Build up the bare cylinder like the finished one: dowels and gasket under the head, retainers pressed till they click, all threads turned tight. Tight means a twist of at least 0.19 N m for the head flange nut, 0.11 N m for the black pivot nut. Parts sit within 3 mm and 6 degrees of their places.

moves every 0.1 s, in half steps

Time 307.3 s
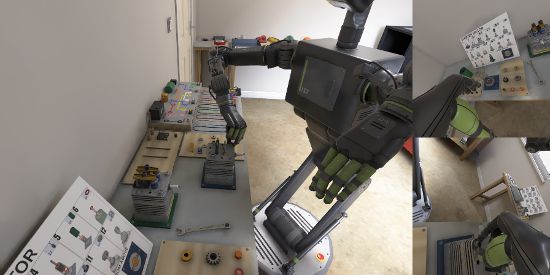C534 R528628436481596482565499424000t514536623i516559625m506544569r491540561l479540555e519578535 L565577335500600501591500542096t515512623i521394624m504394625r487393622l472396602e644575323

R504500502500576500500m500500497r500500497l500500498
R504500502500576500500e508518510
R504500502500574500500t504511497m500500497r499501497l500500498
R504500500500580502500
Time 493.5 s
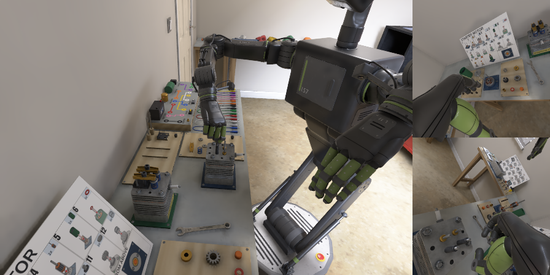C534 R510617422484598490538497408013t517528607i518567608m506544574r490540566l478539559e512561523 L565577335500600501591500542096t515512623i521394624m504394625r487393622l472396602e644575323

R505502528500568498500e511484536
R505500528500568498500e507514526
R503500530500572500500e505520516 Le500498500
R501500530498576500500
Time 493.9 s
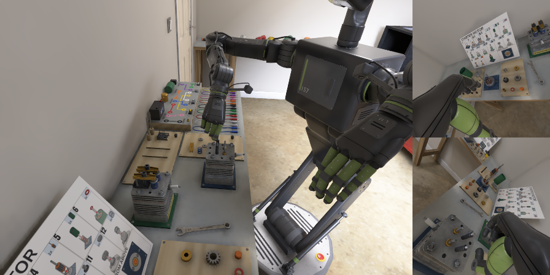C534 R511617428482598499487497401013t517528607i518567608m506544574r490540566l478539559e514561528 L565577334500600501591500542096t515512623i521394624m504394625r487393622l472396602e644575323

R503500530498576500500
R503496528500574502500
R501500528500574502500
R501518526500564500500e489512460
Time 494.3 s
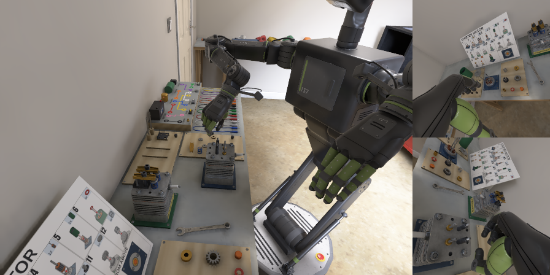C534 R511618435484598508436495423013t517528607i518567608m506544574r490540566l478539559e513564524 L565577334500600501591500542096t515512623i521394624m504394625r487393622l472396602e644575323

R503536520500548500500
R502544514502528500500
R502542508502512500500
R500528502500502500500
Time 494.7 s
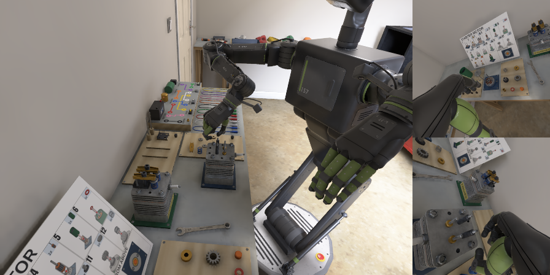C534 R511626437487598511420496440013t517528607i518567608m506544574r490540566l478539559e512569520 L565577334500600501591500542096t515512623i521394624m504394625r487393622l472396602e644575323

hold
hold
hold
R502506504
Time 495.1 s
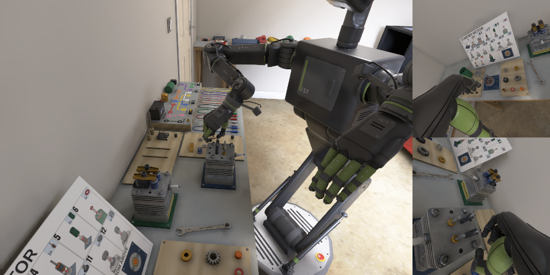C534 R511628437487598511420496440013t517528607i518567608m506544574r490540566l478539559e512570519 L565577334500600501591500542096t515512623i521394624m504394625r487393622l472396602e644575323

R502514504500498500500
R500514502
R500512502
R502512502
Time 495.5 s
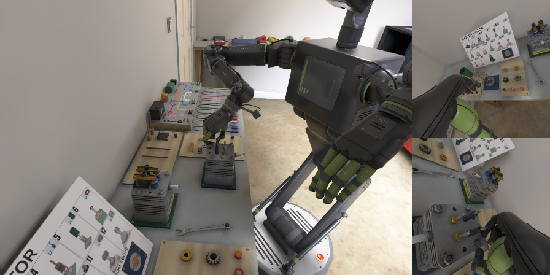C534 R511631437487598511420496440013t517528607i518567608m506544574r490540566l478539559e512572520 L565577334500600501591500542096t515512623i521394624m504394625r487393622l472396602e644575323

R502510502
R500506502
hold
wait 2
Rt500505500i500495500
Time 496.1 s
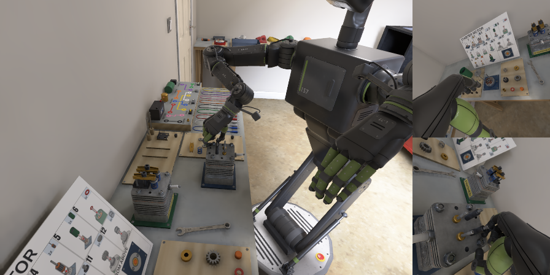C534 R511633437487598511420496440013t517528607i518567608m506544574r490540566l478539559e512573520 L565577334500600501591500542096t515512623i521394624m504394625r487393622l472396602e644575323

hold
Ri500495500
Ri501495500
Ri501495500
Rt500498500i500499500
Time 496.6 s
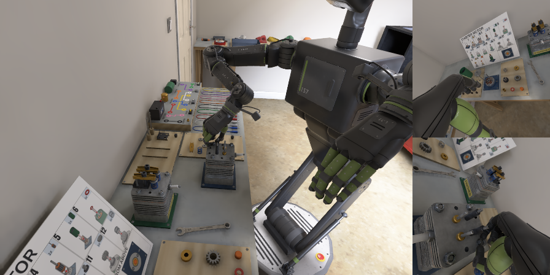C534 R511633437487598511420496440004t517533607i518560609m506544574r490540566l478539559e512573520 L565577334500600501591500542096t515512623i521394624m504394625r487393622l472396602e644575323

R502498502t501503497i501494496m500500499r500500499l500500499
Rt502513492i503485490m500500497r500500497l501500497
Rt503523485i505478483
Rt503523486i505477483m500500497r500500497
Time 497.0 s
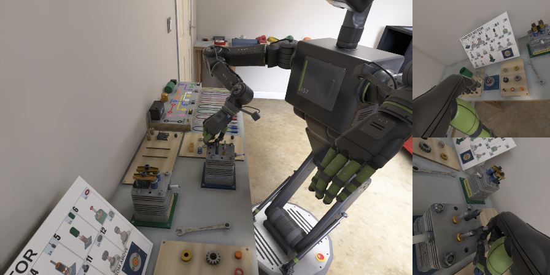C534 R511633437487598511420496440002t518535605i518559607m506544571r490540563l479539557e512573519 L565577334500600501591500542096t515512623i521394624m504394625r487393622l472396602e644575323

Rt504525484i506475481m500500497r500500497l501500498
Rm500500497l500500498
R502500502500508500500i506474480m500500497r500500497l500500498
R502500502500524500500m500500497r500500497l500500498e493502474
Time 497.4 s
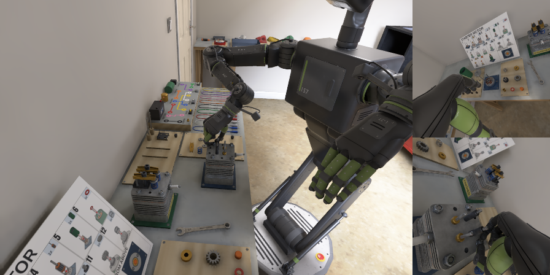C534 R511633437487599512418496444001t518536605i518559608m506544568r490540560l479539554e512573519 L565577335500600501591500542096t515512623i521394624m504394625r487393622l472396602e644575323

R502500502500536500500
R502500502500538500500m500500497r500501498l500501498
R504500502500540500500
R504500502500540500500
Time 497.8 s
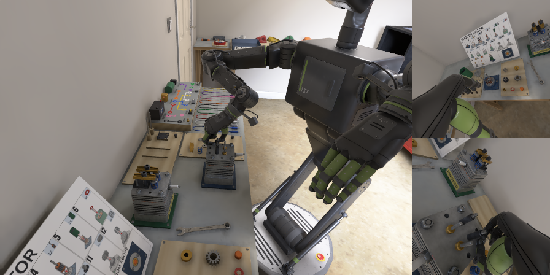C534 R511633437492599515405497469001t518536606i518559608m507544564r490540558l478540552e511575510 L565577334500600501591500542096t515512623i521394624m504394625r487393622l472396602e644575323

R504500502500540500500m500501498r500501499l500501499
R504500502500540500500e499508458
R504500502500530500500e497494468
R504500502500514502500r499501499l500501499
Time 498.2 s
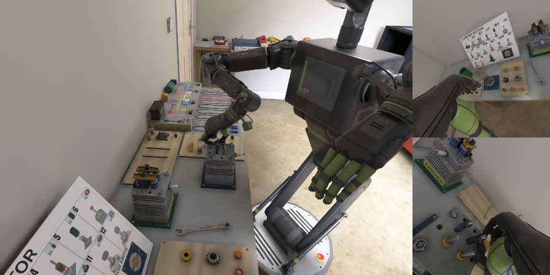C534 R512633437496599516400497493001t517536606i518559608m506545563r490541557l478541551e510577503 L565577334500600501591500542096t515512623i521394624m504394625r487393622l472396602e644575323

hold
hold
Rt503518488i505479485r500501499
Rt501507496i502492496r501500500
Rt500499500i500501500e498488496
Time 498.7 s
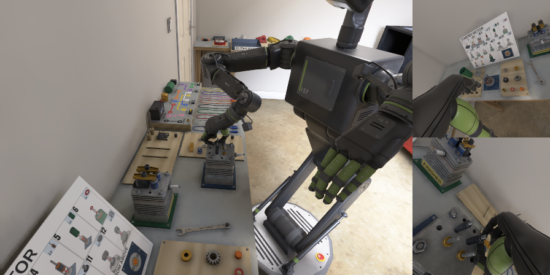C534 R512633437495599516400496494001t517536606i519559608m506545563r490542556l478542551e510576502 L565577334500600501591500542096t515512623i521394624m504394625r487393622l472396602e644575323

Rt500496501i500503500r500499501
R502500502t500494501i499505500
Rt500492502i499507499m500499505r499499502l500500503
Rt500495500i499505499m500499506r500499506l500499504
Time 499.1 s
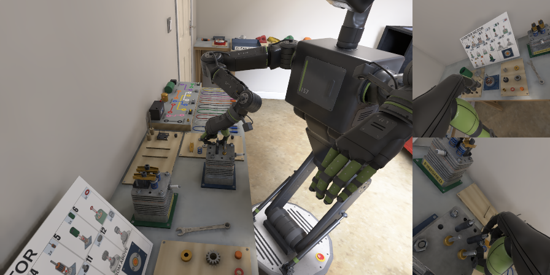C534 R512633437495599516400496494011t517529607i518566608m507544565r490541558l478542552e510575501 L565577334500600501591500542096t515512623i521394624m504394625r487393622l472396602e644575323

Ri499502500m500500506r500499505l501498506
Rm500500506l501498503
Ri500499500m500500505r500500502l500499502
Rm500499504r500500502l500500502e498488498
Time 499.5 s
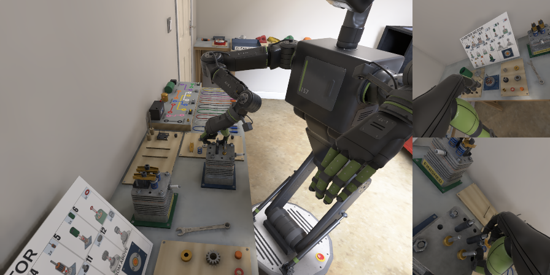C534 R512633437495599516400496494012t517528606i517567608m507544573r490540563l478540556e510575502 L565577334500600501591500542096t515512623i521394624m504394625r487393622l472396602e644575323

Rr500500502
Rr500500502
Rr500500502l500500501
hold
R500496502500496500500
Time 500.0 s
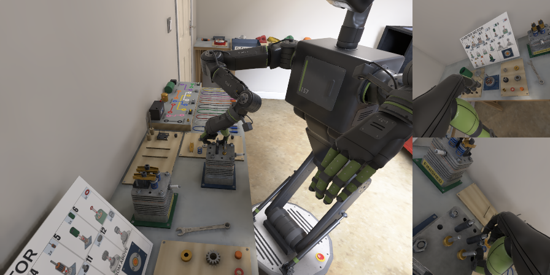C534 R512633437495599516400496493012t517528606i517566608m507543574r490540566l478540559e510573501 L565577334500600501591500542096t515512623i521394624m504394625r487393622l472396602e644575323

R500498504500466500500l501499501
R500498504500432500500e502476564
R500498504500418498500
R500498504498416500500e513470588
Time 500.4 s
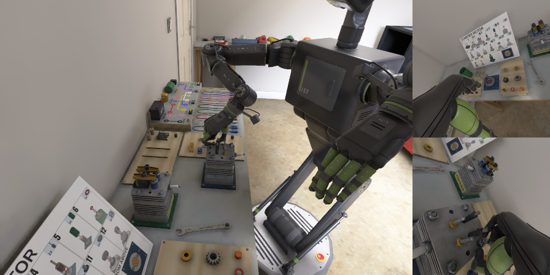C534 R511633437488598513415497447012t517528606i517566608m507543574r490540566l479539560e510569513 L565577335500600501591500542096t515512623i521394624m504394625r487393622l472396602e644575323

R500500504498416500500
R500498502500416500500
R500498500500428500500
R498498500498442500500
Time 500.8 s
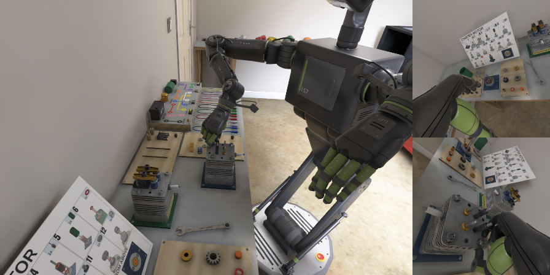C534 R511633437482598505457497410012t517528606i517566608m507543574r490540566l479539560e514564529 L565577335500600501591500542096t515512623i521394624m504394625r487393622l472396602e644575323

R500498502498468498500
hold
R500498502500498500500
hold
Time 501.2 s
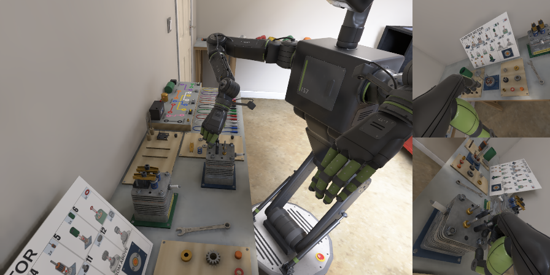C534 R511633437482598503466496406012t517528606i517566608m507543574r490540566l479539560e515563532 L565577334500600501591500542096t515512623i521394624m504394625r487393622l472396602e644575323

hold
Rt500505500i500495500
hold
Ri500495500
Ri500495500
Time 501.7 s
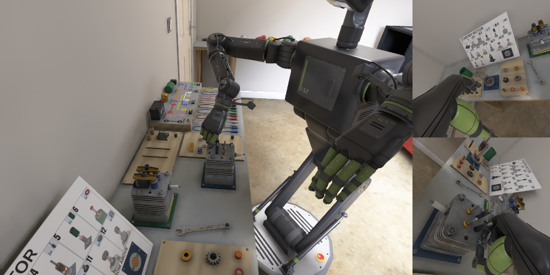C534 R511633437482598503466496406006t517532606i518562608m507543574r490540566l479539560e515563532 L565577334500600501591500542096t515512623i521394624m504394625r487393622l472396602e644575323

Ri501495500
Rt500501500i500499500
Rt500503500
Ri500501499
Rt500502500
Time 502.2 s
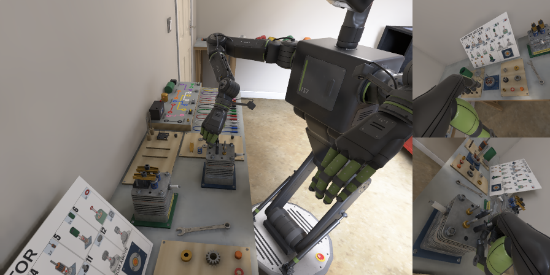C534 R511633437482598503466496406002t517535606i518561608m507543574r490540566l479539560e515563532 L565577334500600501591500542096t515512623i521394624m504394625r487393622l472396602e644575323

Rt501508495i502489494m500500499r500500499l500500499
Rt502518489i504480488m500500497r500500497l500500497
Rt504524482i506474481
Ri506475482m500500497r500500497
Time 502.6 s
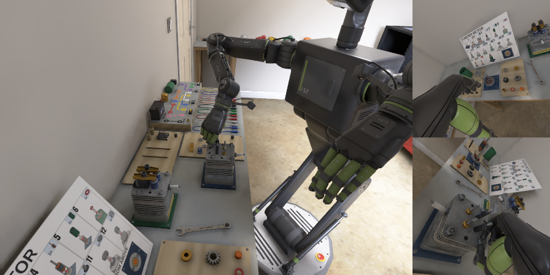C534 R511633437482598503466496406001t518536606i518559608m507543571r490540563l479539557e515563532 L565577334500600501591500542096t515512623i521394624m504394625r487393622l472396602e644575323

Rt504525482i506475481m500500497r500500497l501501498
R502498502500504500500m500500497l501501498
R502500502500516500500t504525481m500500497r500500497l501501498e496502488
R502500502498530500500i506474480m500500497r500500497l500500498
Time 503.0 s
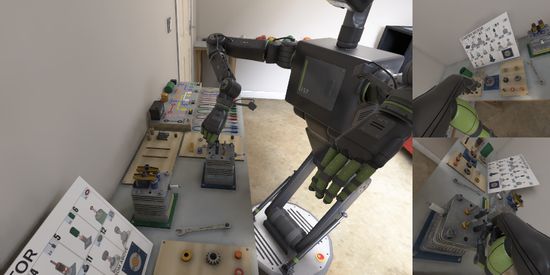C534 R511633437483598504459496409000t517536606i518560608m507543567r490540560l479540554e515563531 L565577335500600501591500542096t515512623i521394624m504394625r487393622l472396602e644575323

R502500502498538500500
R502500502500542500500m500500497r500501498l500500498
R502500502500540500500
R502500502500540500500e489510458
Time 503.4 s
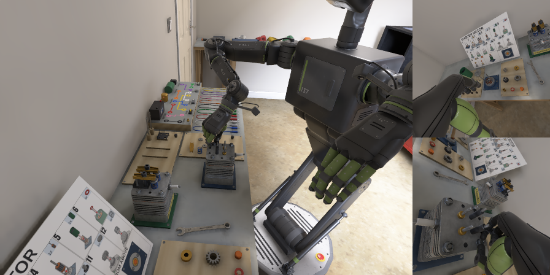C534 R511633437485599508434496425000t516536606i519560608m507543564r490541558l479540552e513566525 L565577334500600501591500542096t515512623i521394624m504394625r487393622l472396602e644575323

R502500504500540500500m500501499r500501499l500501499
R502500504500538500500
R502500504500524500500
Rm500501499r499501499l500501499
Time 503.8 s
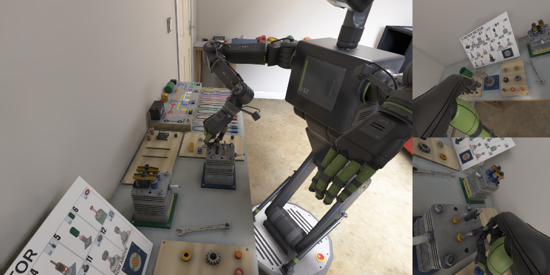C534 R511633437487599511420496441000t516537607i519560608m507544563r490541557l478541552e511568518 L565577334500600501591500542096t515512623i521394624m504394625r487393622l472396602e644575323

hold
hold
Rt503514491i502485491
Rt500499500i500499500m500499501r501500500l500499500
Rt499498500i499502500
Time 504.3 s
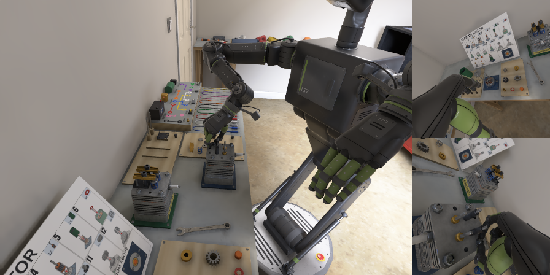C534 R511633437487599511419496441001t516536606i521560608m507544563r490542556l478541551e511568518 L565577335500600501591500542096t515512623i521394624m504394625r487393622l472396602e644575323

Rt499495501i497504500
Rt500491502i499508500m500500503r500499502l501500501
R500498502t501492501i498507499m500500506r500497503l501499503
Rt501496499i498503499m500499507r499499507l501499504
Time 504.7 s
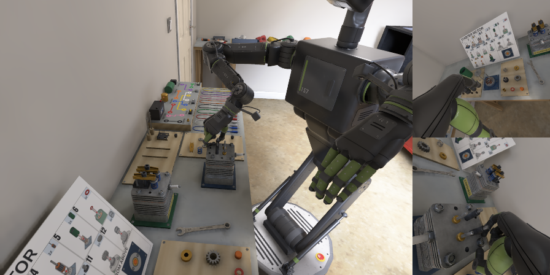C534 R511633437487599511419496441013t516528607i518568608m507544568r491540559l478540553e511568518 L565577334500600501591500542096t515512623i521394624m504394625r487393622l472396602e644575323

Rm500500506r499500507l500499505
Rt501500499m500500505r500500505l500499505
Rr500500502l500500502
Rr500500502l500500502
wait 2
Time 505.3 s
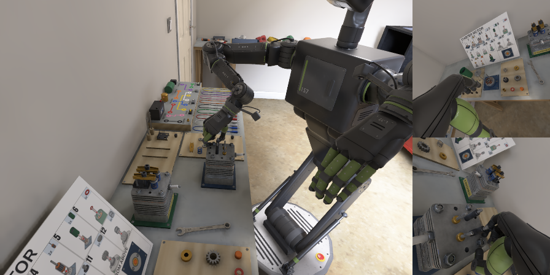C534 R511633437487599511419496441013t517528606i517567607m507544574r490540566l478540558e511568518 L565577334500600501591500542096t515512623i521394624m504394625r487393622l472396602e644575323

R500498502500486500500l501500501
R500498502500472500500
R500498504500478502500
hold
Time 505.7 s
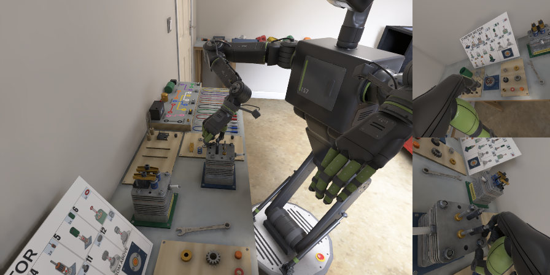C534 R511633437485598510428496431013t517528606i517567607m507544574r490540566l479539559e512567522 L565577334500600501591500542096t515512623i521394624m504394625r487393622l472396602e644575323

hold
hold
Rt500505500i500496500
hold
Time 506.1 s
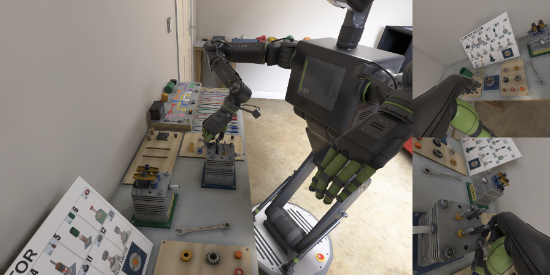C534 R511633437485598510428496430012t517528606i517566607m507544574r490540566l479540559e512567522 L565577334500600501591500542096t515512623i521394624m504394625r487393622l472396602e644575323

Ri500496500
Ri500496500
Rt500501500i500496500
Rt500497500i500496500
Rt500498500i500499500
Rt501505497i501494497m500500499r500500499l500500499
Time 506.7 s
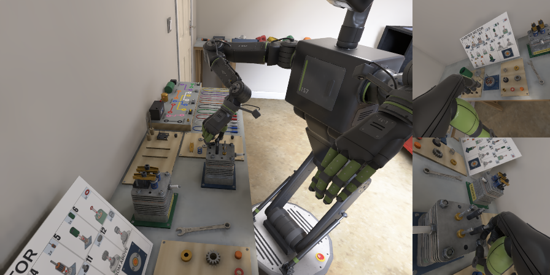C534 R511633437485598510428496430006t517531606i518560608m507544574r490540566l479540559e512567522 L565577334500600501591500542096t515512623i521394624m504394625r487393622l472396602e644575323

Rt502516492i503486491m500500497r500500497l500500498
Rt503524485i505478484l500500497
Rt503523485i505477483m500500497r500500497
Rt503525484i505475482m500500497r500500497l501501498
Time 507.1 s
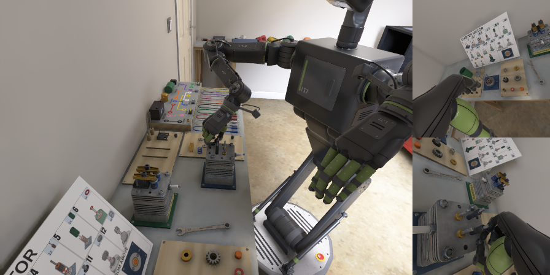C534 R511633437485598510428496430001t518535605i519559607m507544571r490540563l479540557e512567522 L565577334500600501591500542096t515512623i521394624m504394625r487393622l472396602e644575323

Rm500500497r500500497l501501498
Ri505475480m500500497r500500497l501501498
R502500502500508500500i506474480m500500497r500500497l500500498e498500488
R502502502500524500500e493504472
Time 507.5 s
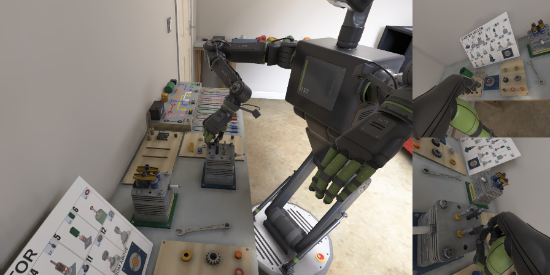C534 R511632437485598510427496432000t518536606i519560608m507544567r490540560l479541554e512567521 L565577335500600501591500542096t515512623i521394624m504394625r487393622l472396602e644575323

R502502502500536500500m500500497r500501497l500500498
R502500504500540500500
R502500504500540500500
R502500504500540500500t505524482i506474479m500501498r499501499l500501499e495512456
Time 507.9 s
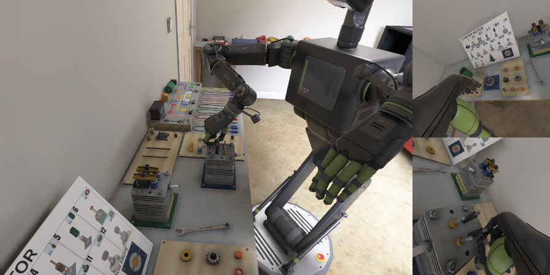C534 R511632437489598513411496455000t516536606i518560608m507544564r490541557l479541552e510570513 L565577334500600501591500542096t515512623i521394624m504394625r487393622l472396602e644575323

R502500504498540500500
R502500504500542500500
R502500504500532500500r500501499
R502500504500516500500
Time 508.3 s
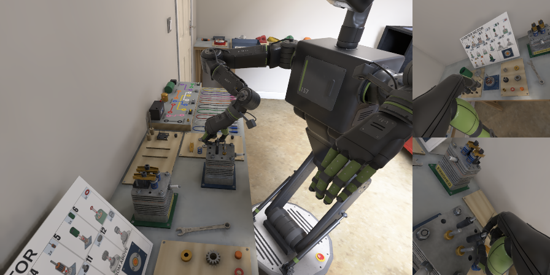C534 R512632437493599515402496480001t515536606i519560608m507545562r490542557l478542552e510572505 L565577334500600501591500542096t515512623i521394624m504394625r487393622l472396602e644575323

Re500498492
hold
hold
Rt504514492i502485491
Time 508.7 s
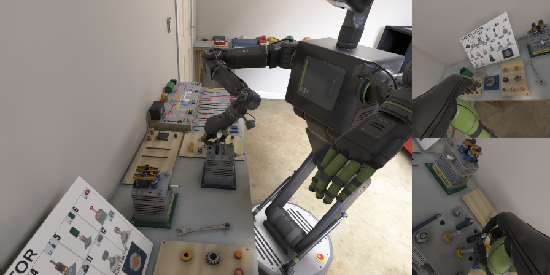C534 R512632437493599515402496482001t515536606i519560608m507545562r490542556l478542551e510572504 L565577334500600501591500542096t515512623i521394624m504394625r487393622l472396602e644575323

Rt499500500i500499500
Rt499498500i499502500
Rt498495500i497505500
Rt500491500i499507499m500499503r500499502l500499502
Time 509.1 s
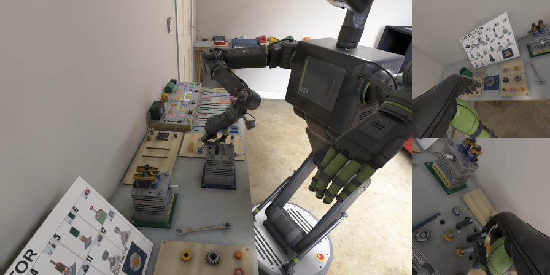C534 R512633437494599516402496483004t514534606i519562609m507545562r490542556l478542551e510572504 L565577334500600501591500542096t515512623i521394624m504394625r487393622l472396602e644575323

Rt502493500i498506499m500499507r500497503l500498504
Ri498503499m500498507r500499506l500499503
Rt502499500i499500500m500499507r500499504l501498503
Rm499500505r500500503l501498503
